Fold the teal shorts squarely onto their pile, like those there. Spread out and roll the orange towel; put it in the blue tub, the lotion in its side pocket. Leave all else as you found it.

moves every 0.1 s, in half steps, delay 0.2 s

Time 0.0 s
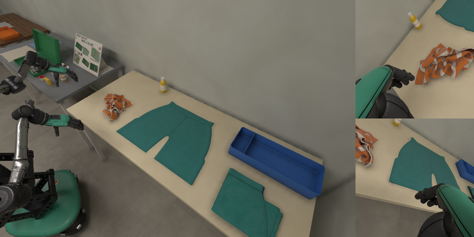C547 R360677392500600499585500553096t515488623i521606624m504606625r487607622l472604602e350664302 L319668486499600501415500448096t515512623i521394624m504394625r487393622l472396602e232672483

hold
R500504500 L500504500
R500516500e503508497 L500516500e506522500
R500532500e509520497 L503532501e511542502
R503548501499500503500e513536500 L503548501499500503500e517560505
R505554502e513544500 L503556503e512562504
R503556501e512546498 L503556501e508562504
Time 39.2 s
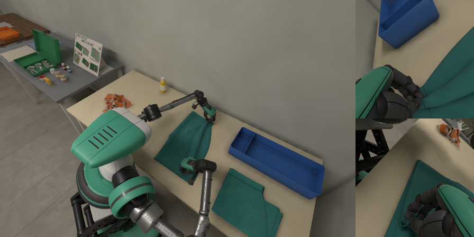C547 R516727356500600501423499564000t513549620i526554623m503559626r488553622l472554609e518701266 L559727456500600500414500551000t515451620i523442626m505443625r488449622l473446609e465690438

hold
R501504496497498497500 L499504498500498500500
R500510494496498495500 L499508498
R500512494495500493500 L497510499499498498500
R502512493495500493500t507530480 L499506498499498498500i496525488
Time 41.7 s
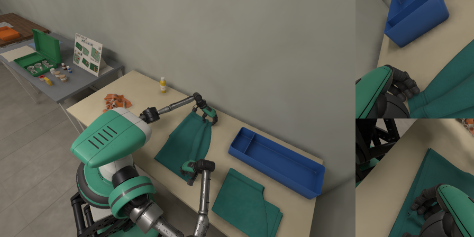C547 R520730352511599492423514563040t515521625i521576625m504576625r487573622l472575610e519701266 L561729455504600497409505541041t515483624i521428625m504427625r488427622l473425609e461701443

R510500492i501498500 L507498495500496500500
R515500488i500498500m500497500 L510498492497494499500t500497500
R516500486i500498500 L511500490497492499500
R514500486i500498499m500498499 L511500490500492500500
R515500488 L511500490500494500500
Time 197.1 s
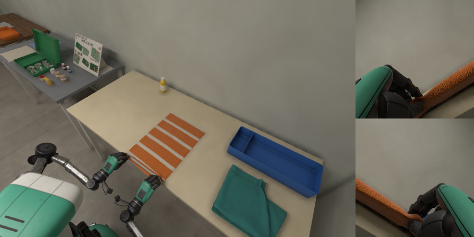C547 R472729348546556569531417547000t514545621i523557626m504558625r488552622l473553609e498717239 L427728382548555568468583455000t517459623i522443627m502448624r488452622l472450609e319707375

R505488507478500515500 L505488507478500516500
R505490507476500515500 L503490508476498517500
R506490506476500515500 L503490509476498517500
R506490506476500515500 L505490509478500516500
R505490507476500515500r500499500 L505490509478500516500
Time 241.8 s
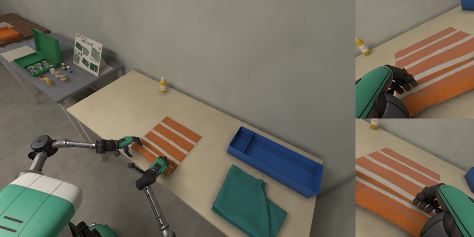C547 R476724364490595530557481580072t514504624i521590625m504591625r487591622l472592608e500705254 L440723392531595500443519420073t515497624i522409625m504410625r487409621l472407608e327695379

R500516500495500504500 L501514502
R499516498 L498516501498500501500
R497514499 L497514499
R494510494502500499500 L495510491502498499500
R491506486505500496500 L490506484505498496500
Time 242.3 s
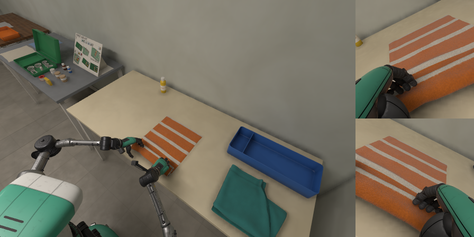C547 R476729364485596524558489581072t514504624i521590625m504591625r487591622l472592608e500706255 L441728393527596494442511419073t515497624i522409625m504410625r487409621l472407608e328697379

R487504481507500495500 L486504480507500495500
R486504480509500495500 L484504480509502495500r501500500
R487504481509500495500 L484504480509500495500
R487506481508500493500i500499500m500498500r500498500l500499500 L486506480508500493500t500499500i499500500r500503500l500502501
R488508483515500488500l500499500 L487508481515500488500t500494500i499503500m500502500r500507500l500505501e472504493
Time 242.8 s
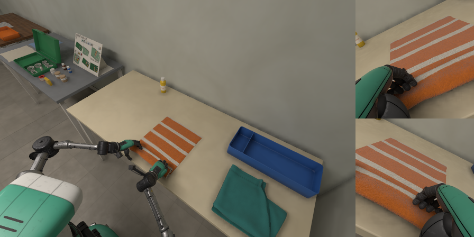C547 R473730361489595529557482580072t514504624i521590625m504591625r487592622l472592608e500708250 L438729389531595500443518420073t515497624i522409625m504409625r488408621l472407608e324698378

R488512485524500483500t501501500i500498500m500497500r500497500 L488512483522500484500t500498500i500502500r500502500l500501500
R491514486527500480500e500514464 L488512483527500480500t500497500i500502500r500505500l500504500
R491514486529500479500t500503500i500498500m500497500r500497500l499502499 L489514481529500479500t500501500i500501500m500502500r499500500l500499500
R489514487529500481500m500498500 L489514481529500479500
R488514485529500481500i500498500m500498500r500498500l499502499 L488516483529500479500t500499500i500502500m500503500r500501500l500499500
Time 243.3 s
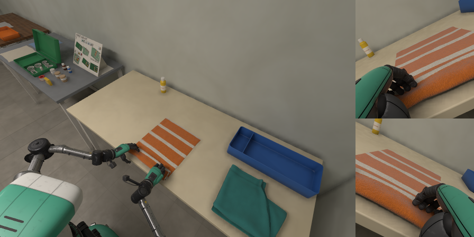C547 R471732357501589546553461575070t515504624i521589625m504589625r487590621l473587610e500711242 L435731385543589516447539425068t515493624i521411625m504411625r488413621l472412609e317702375

R491514486529500479500m500498500r500498500l500502499 L490514484529500479500t500496500m500501500r500505500l500505500
R491512488529500479500t500502500i500498500m500497500r500497500l499502499 L491514486527500480500t500498500i500502500m500502500r500502500l500502500
R492512490527500480500t500506501i500497501m500499500r500493500l499498499 L491514488527500480500t500497500i500502500r500505500l500504500
R492512490527500482500t500503500i500498500m500498500r500498500l499503499 L491512488527500480500t500493500i500505500m500503500r500505500l500503500e492522490
R492512490529500481500t500501500l500500499 L491512488527500482500t500499500i500501500m500501500r500502500l500501500
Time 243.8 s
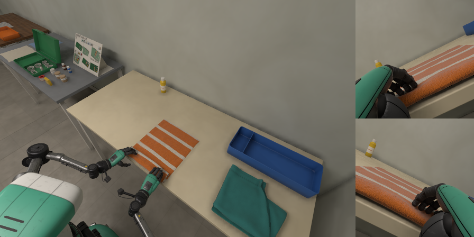C547 R469735355516573567544434561064t515507624i521586625m504586625r487586621l473585610e497718235 L433734382558573537456566439064t515492624i521414625m504413625r487414621l472413609e312709372

R494512489529500479500t500501500i500498500m500497500r500499500e489522487 L491512488527500482500t500496500i500503500m500502500r500504500l500502500
R494510489527500480500t500503500m500499500r500495500l500495500 L491514488527500480500t500501500m500502500r500501500l500499500
R494508489525500482500t500508500i500496500m500498500r500494500 L492510490527500480500t500498500i500502500m500501500r500504500l500503500
R492508490525500482500t500502500m500496500r500498500l500499500 L492508490525500482500t500493499i500504500m500502500r500504500l500503500
R492506490525500482500t500503500m500498500r500496500l500498500 L492506490524500483500t500497500i500505500m500505500r500504500
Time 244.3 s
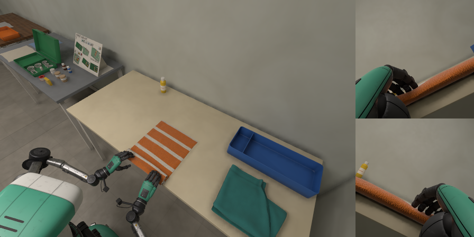C547 R468737352527551582530415543057t515512624i521583626m504584625r487582622l473582610e494724231 L431735379569551552470585457056t515487625i521417625m504415625r487417622l472416609e311715369

R494502494517500489500t500501500i500498500m500498500r500498500l500499500 L496502495517500488500
R499496498507500495500t500504500i500495500m500495500r500495500l500497500 Lt500499500i500505500m500505500r500504500l500503500
Rt500503500i500495500l500497500 L501496502t500498500m500505500l500503500
R501494502501500497500t500504500i500495500m500495500r500495500 L503494501502500499500i500501500m500501500r500505500l500505500
R501494502t500499500i500499500m500499500r500495500l500496500 L503494501t500494500i500503500m500501500r500505500l500505500
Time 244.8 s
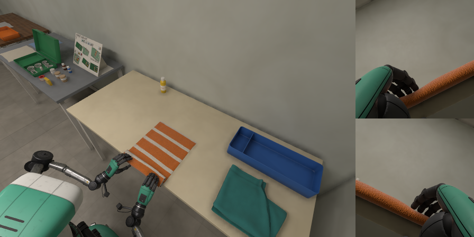C547 R466736351531536588521407530046t515517624i521578625m504579626r487578622l473579610e493727231 L430735378573535558479593470046t515483624i521423625m504421625r487422622l472420609e312718368

R501494502502500499500t500504500i500498500m500498500r500495500l500495500 L501494502501500497500t500497500i500505500m500505500l500505500
R502494499502500499500t500501500i500498500m500497500r500498500l500500499 L500494500t500496500i500505500m500505500r500504500
R500494500t500504500i500495500m500494500r500496500l500497500 L500494500t500496500i500505500m500505500r500505500l500504500
R501494502502500499500t500504500i500495500m500494500r500496500l500496500 L501494502502500499500i500504500m500505500
R501494502t500505500i500495500m500494500r500494500l500495500 L501494502t500496500i500505500m500505500r500505500l500505500
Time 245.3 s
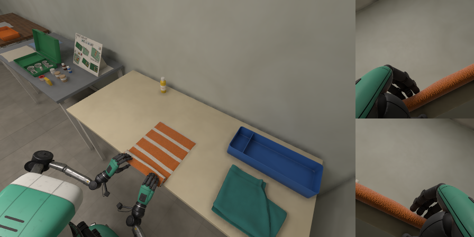C547 R467735351531534589520406529039t515520624i521573625m504574626r487572622l473575609e493727231 L431734378574534558480594471036t515478624i521429626m504427625r487428622l472427609e312718369

R503492501t500504500i500495500m500494500l500496500 L501494502t500496500i500504500m500505500l500503500
R501490502t500504500i500495500m500494500r500495500l500495500 L501490502t500499500i500502500m500501500r500506500l500505500
R501490502t500504500i500495500 L501490502t500494499i500504499m500502500r500506500l500505500
R501490502498500501500t500505500i500495500m500495500r500495500l500495500 L503490501498500501500t500489497i500506498m500503499l500505500e504490505
R503490501t500505500 L503490501t501489497i500506498
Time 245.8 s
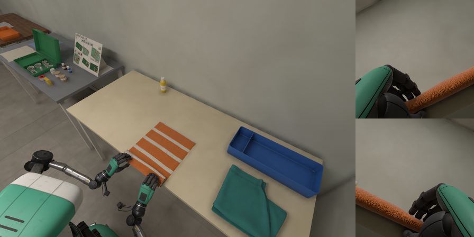C547 R467733352531534589520406528024t515526625i521565625m504565626r487565622l472567609e493726231 L431732379574533559480594472026t515473624i521434626m504432625r487435622l472433609e312718369

R503490501t500505500i500496500m500495500r500496500l500496500 L501490502t501492498i500505499m500503499r500503499
R500492500499500503500t500505500m500497499 L501492502499498503500
R500492500497500503500t500504499i500497499m500497499r500493500l500493500 L501492502497498503500i500503500l500501500
R500492500494500502500t500509497i500494498m500496498r500493499l500493500 L500492500494500502500t500496499i500504499m500502500r501502500l500502500
R500492500496500501500t500512496i500492498m500495498 L500492500
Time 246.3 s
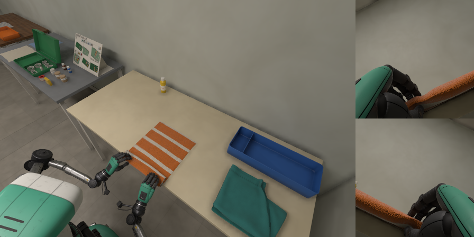C547 R467731352531535588521407530012t516532625i521560626m504560626r487559622l472561609e494725231 L432730379573535559479593470012t516464622i521439624m504436624r487439621l472437609e313716370

R500492500497500503500 L500492500497500503500i500504499r500502500
R500494500497500503500 L500494500497500503500t500495499l500501500
Li500504499m500501500
Ri499494498 Lm500502500r500502500l500501500
Rm500496499l500499500 Lt500495499i500505499l500501500
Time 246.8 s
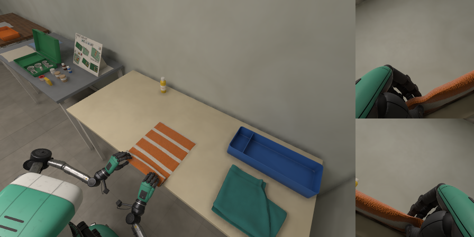C547 R467730352530539587523408533008t516535624i521558625m504558625r487554622l472555609e494724231 L432729379572539557477592467010t516464622i521440625m504437625r487441622l472439609e312715370

Ll500501500
Rt501510497r500498500 Lt500494499i499506499r500502500l500501500
Rt501511497 Lm500502499l500502500
Lt500493498m500503499r500502500
R500500500 L500500500i500507498r500502499l500502500
Ri500493498 Lt501492498
Lr500502500
Lm500503500
Rm500495499r501498500l500499500
Rm500495498 Li499508498m500503499r501502499l500501500
R501496502491502505500t500512497 L501496502492500507500t500491497m500503499
